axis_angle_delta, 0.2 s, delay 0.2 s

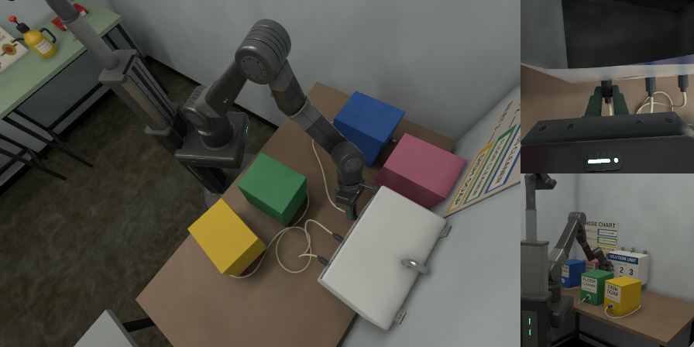R 621 -310 115, 19 -47 -86, -46 -82 34, 16. Base. Camera 486 -545 946, -21 39 -90, 97 15 -17

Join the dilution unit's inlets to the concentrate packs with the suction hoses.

position: -0.1 0.0 0.0; rotation: -0.42 0.01 -0.91 0.1; gripper: 2.9
base: 0.0 0.0 0.0
